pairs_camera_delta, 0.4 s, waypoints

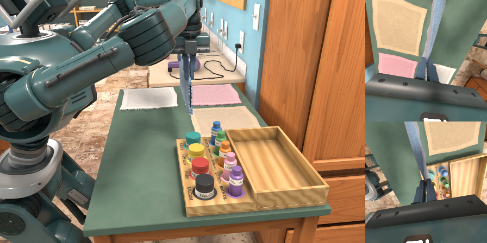R 19 -138 877, 1 87 50, 100 -6 8, 5. L -4 -232 1063, 2 92 40, -99 6 -8, 5. Base. Camera 522, -2 -89 -45

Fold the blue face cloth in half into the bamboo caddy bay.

R: rotation rx=+0.0 ry=-0.1 rz=+0.0 grip=+1 | L: position x=+0 y=+0 z=+0 rotation rx=+0.0 ry=+0.0 rz=+0.0 grip=+1 | base forward=+0 left=+0 turn_left=+0.0
